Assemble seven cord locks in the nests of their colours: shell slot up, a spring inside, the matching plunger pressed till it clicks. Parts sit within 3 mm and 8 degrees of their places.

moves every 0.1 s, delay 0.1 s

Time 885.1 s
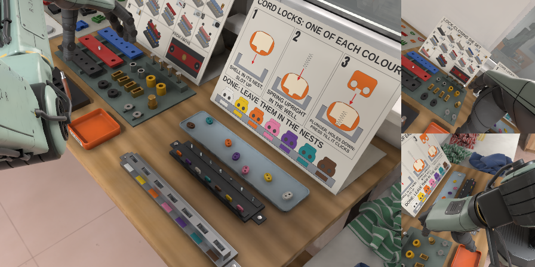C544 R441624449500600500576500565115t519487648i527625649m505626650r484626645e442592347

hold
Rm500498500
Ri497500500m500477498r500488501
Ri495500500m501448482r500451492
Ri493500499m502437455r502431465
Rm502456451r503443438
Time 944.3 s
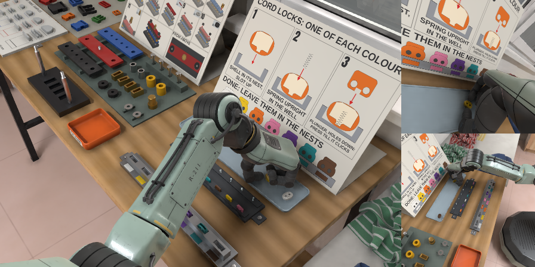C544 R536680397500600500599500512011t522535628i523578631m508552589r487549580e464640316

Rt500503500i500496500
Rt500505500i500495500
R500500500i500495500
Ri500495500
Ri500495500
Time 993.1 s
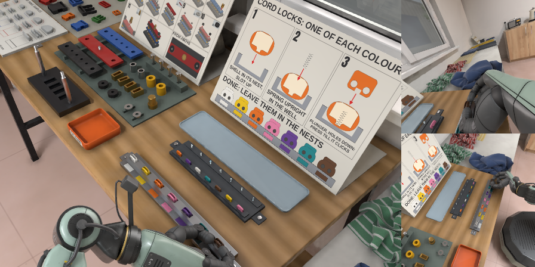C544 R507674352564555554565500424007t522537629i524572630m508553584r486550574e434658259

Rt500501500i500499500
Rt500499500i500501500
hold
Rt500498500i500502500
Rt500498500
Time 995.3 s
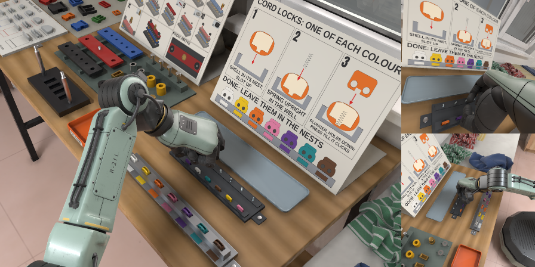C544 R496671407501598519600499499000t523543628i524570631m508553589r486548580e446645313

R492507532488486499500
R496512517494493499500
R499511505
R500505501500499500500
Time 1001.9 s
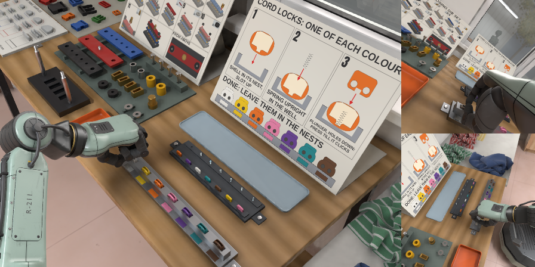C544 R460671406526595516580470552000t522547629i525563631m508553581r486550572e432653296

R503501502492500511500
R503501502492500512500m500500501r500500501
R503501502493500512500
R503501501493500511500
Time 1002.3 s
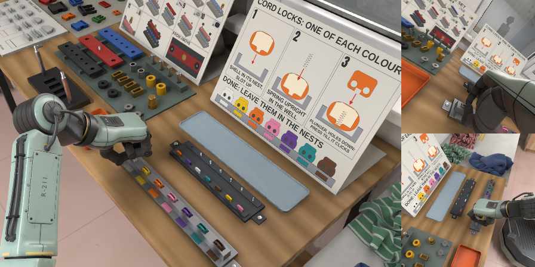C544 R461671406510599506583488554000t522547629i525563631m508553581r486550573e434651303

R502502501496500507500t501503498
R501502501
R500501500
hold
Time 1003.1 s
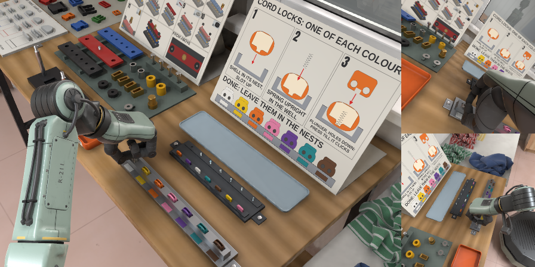C544 R461672407500600500584500554000t522547629i525563631m508553582r486550573e436649307

hold
hold
hold
hold
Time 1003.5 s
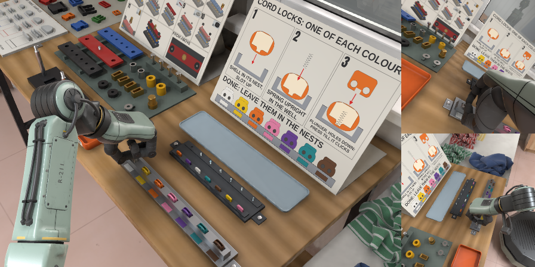C544 R461672407500600500584500554000t522547629i525563631m508553582r486550573e436649307

hold
R500500499
hold
hold
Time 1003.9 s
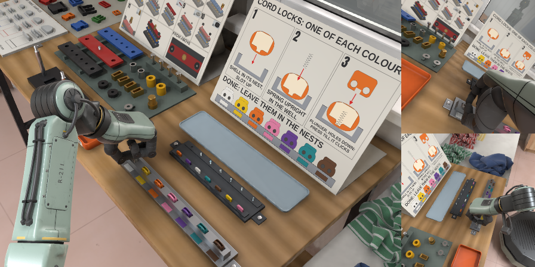C544 R461672407500600501584500554000t522547629i525563631m508553582r486550573e436649307

hold
Rt500502499i500499499
Rt500501500i500499500
Rt500499500i500501500
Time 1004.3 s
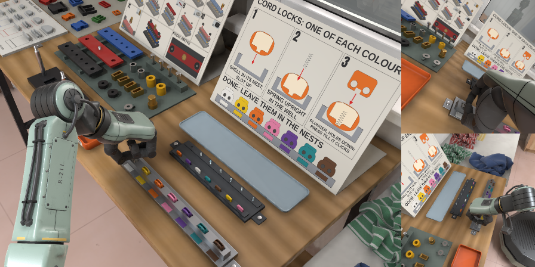C544 R461672406500600500584500554000t522547629i525563631m508553582r486550573e436649307

Rt500498500i500502500m500500501r500500501
Rt500495500i499506500m500500503r500499503
Rt500496500m500499504r500499505
Rt500499500m500499504
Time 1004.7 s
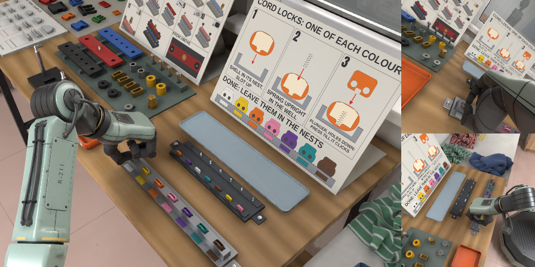C544 R461672406500600500584500554000t522544629i525566631m508553583r486549575e436649307

Rm500500503r500500503
Rm500500503
Rm500501502
Rm500501502
hold
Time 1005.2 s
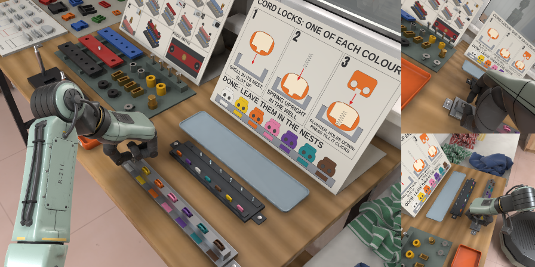C544 R461672406500600500584500554000t522543629i524570631m508552589r486549579e436649307

hold
R507496502499502500500
R515493503499504500500
R529497506500508500500
R541502508500511500500
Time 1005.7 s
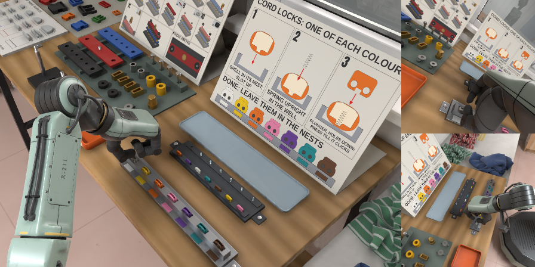C544 R464671407500600500586500552000t522543629i524570631m508553590r486549579e437648309

R549504509500513500500
R551504510500514500500
R548504510500514499500
R543504508501512499500
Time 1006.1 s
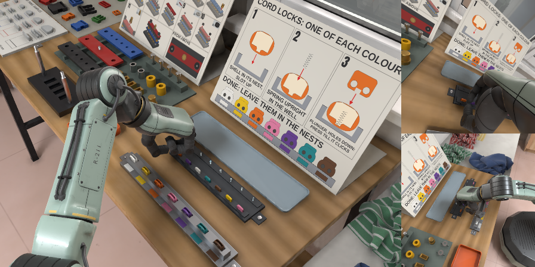C544 R482672410499600499593501537000t522543629i524570631m508553590r486549579e444643317

R530506505501508499500
R517508503500505499500
R507505502
hold
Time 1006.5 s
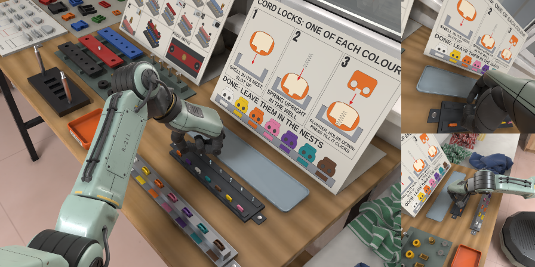C544 R498675414499600499598501522000t522543629i524570631m508553590r486549579e449639322

hold
hold
R500506499
R500510500
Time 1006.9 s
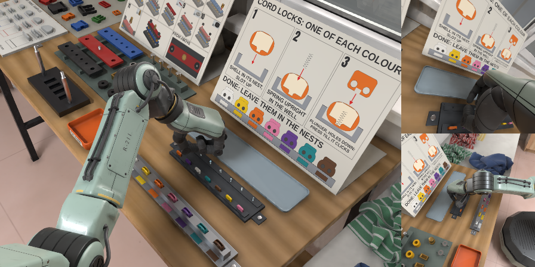C544 R499675414500600500598500521000t522543629i524570631m508553590r486549579e449639322

R500508500
hold
hold
hold
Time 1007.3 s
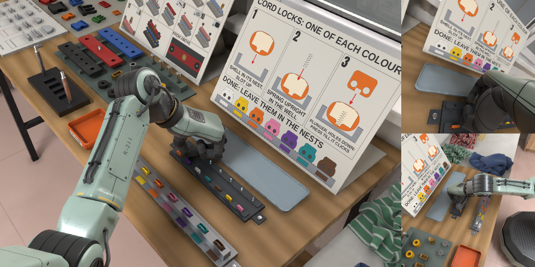C544 R499678414500600499598500521000t522543629i524570631m508553590r486549579e449640322

hold
R500499500
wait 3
Rt500504500i501496500
Rt500505500i501494500
Rt500505500
Rt500501499i500499499
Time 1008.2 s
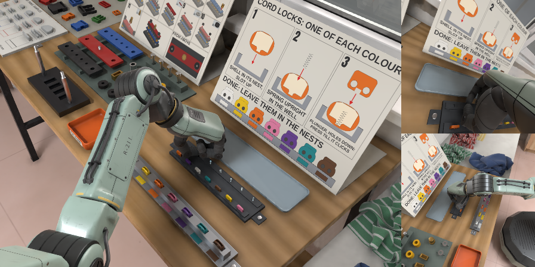C544 R499678414500600500598500521000t522547629i525566631m508553590r486549579e449640322

Rt500502498i500497498m500500499r500500499
Rt501503498i501495498m500499496r500500496
hold
Rm500500496r500500496
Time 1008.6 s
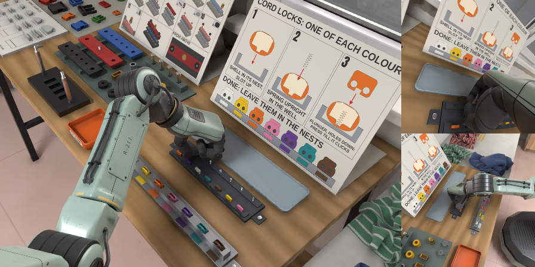C544 R499678414500600500598500521000t522548628i525564631m508553588r486549578e449640322

Rt500504498m500500496r500500497
Rm500500496r500500497
Rm500500496r500501497
hold
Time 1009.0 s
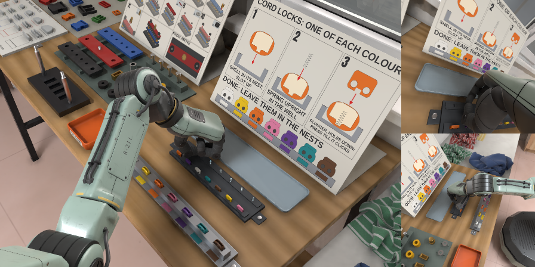C544 R499678414500600500598500521000t522548629i525564631m508552583r486549573e449640322

R500499499m500501497r500501498
hold
R501499499m500501498r500501498
hold
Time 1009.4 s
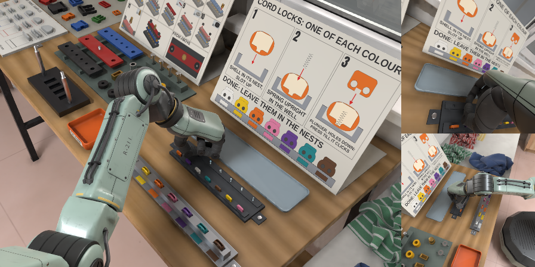C544 R499678414500600500598500521000t522548629i525564631m508553579r486550570e449640322

hold
hold
R500499500
R500497500
R500495500
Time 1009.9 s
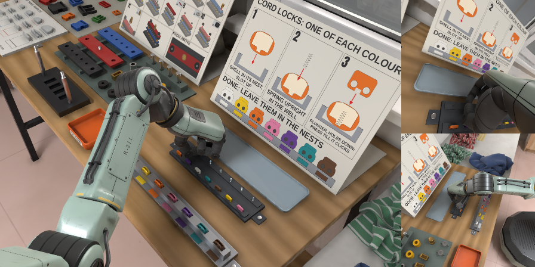C544 R499677413500600500598500521000t522548629i525564631m508554578r486551569e449640322

R499493500
R498489499500499500500
R494486496501498498500
R482487488502494494500
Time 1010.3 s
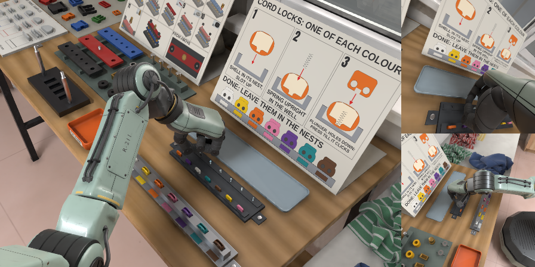C544 R499674413500600500598500522000t522548629i525564631m508554578r486551569e449639322

R469490480502489491500
R460492473503486489500
R457492470505485488500
R459493471505485488500
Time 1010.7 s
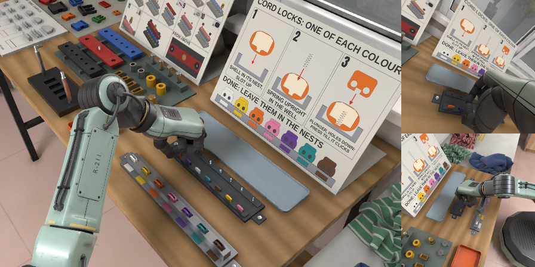C544 R487669406512599505593487535000t522548629i525564631m508554578r486551569e442648309

R465495475505487490500
R475500483503491493500
R485505490502495496500
R493505496
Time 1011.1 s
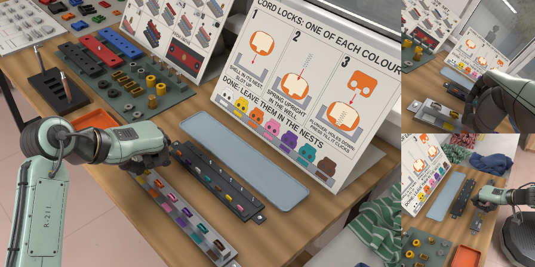C544 R473666396525596515581470550000t522548629i525564631m508554578r486551569e435655289

R499502499500499500500
hold
hold
R497500503
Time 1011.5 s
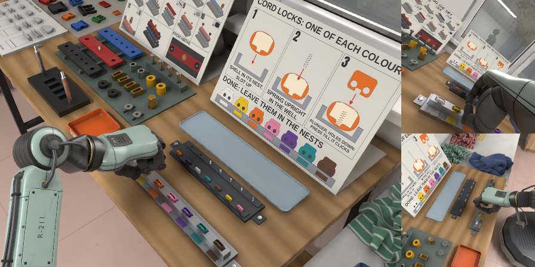C544 R471668395526595517580469552000t522548629i525564631m508554578r486551569e435656286

R495501506
R494501506
R495500505
R497501503
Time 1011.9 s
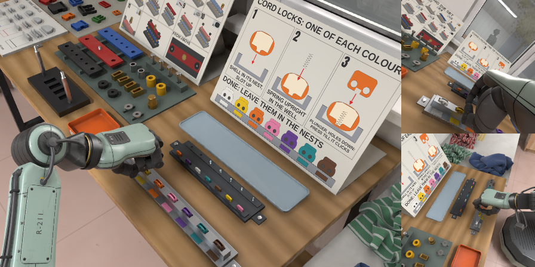C544 R470668397526595517580469552000t522548629i525564631m508554578r486551569e434656288

R499504501
R500505500
R500504500
R500503500
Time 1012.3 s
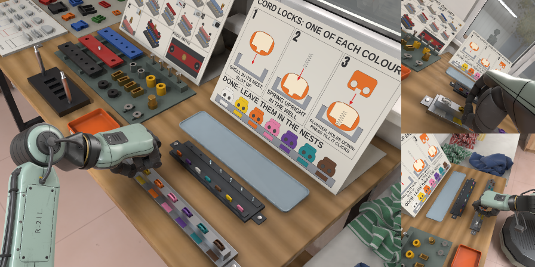C544 R469669397526595517580469552000t522548629i525564631m508554578r486551569e434656288

hold
R499501499
hold
R499500499
